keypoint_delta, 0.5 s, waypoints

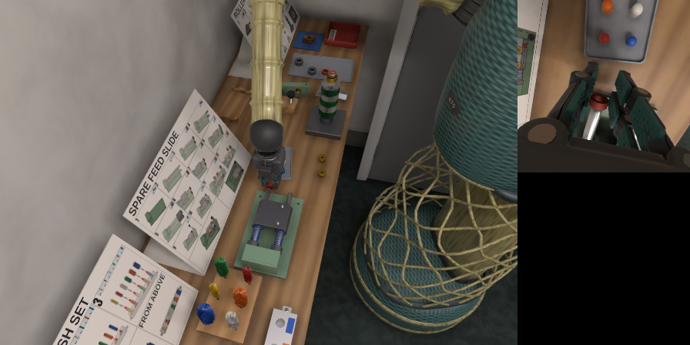R -11 966 662, 3 99 12, 97 0 -25, 25. Base. Camera 1021, -4 82 58, 100 5 0

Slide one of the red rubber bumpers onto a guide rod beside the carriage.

R497501490505500499496500501 B500500500
